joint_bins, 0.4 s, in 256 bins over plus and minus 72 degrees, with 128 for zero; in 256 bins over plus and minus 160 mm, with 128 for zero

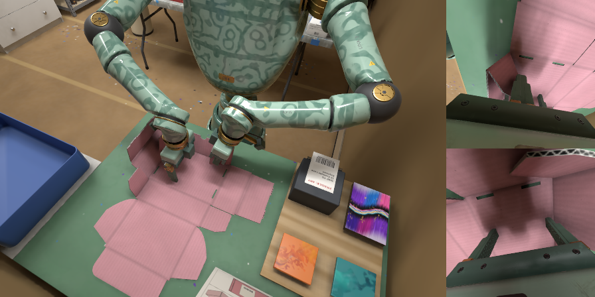R joints 85 7 -109 76 106 -80 4, 471 -5 835, 0 1 -100, -100 -2 0, 99. L joints 74 38 -93 110 86 -76 8, 430 95 867, 12 -25 -96, 99 4 11, 0. Torso joints 347. Base. Camera 779 269 1474, -53 -23 -81, -42 91 1

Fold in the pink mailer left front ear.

128 128 128 128 128 128 128 231 129 135 129 129 129 129 121 0 128 128 128 128
